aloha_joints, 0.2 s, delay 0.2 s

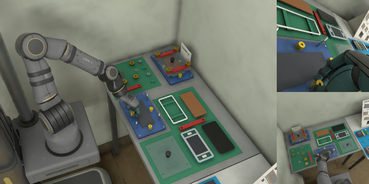R joints 69 -30 90 142 -13 29 87, 362 35 841, 0 -1 -100, 61 -79 0, 8, tips 14 27 104, 18 47 105, 4 48 105. Torso joints 475. Base. Camera 89 -765 1923, 23 62 -75, 94 -35 0
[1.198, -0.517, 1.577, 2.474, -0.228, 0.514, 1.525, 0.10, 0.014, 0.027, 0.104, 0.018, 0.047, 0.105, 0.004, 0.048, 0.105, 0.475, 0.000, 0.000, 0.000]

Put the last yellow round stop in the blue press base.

[1.256, -0.533, 1.646, 2.478, -0.216, 0.480, 1.539, 0.00, 0.013, 0.035, 0.102, 0.018, 0.044, 0.104, 0.004, 0.044, 0.103, 0.475, 0.000, 0.000, 0.000]
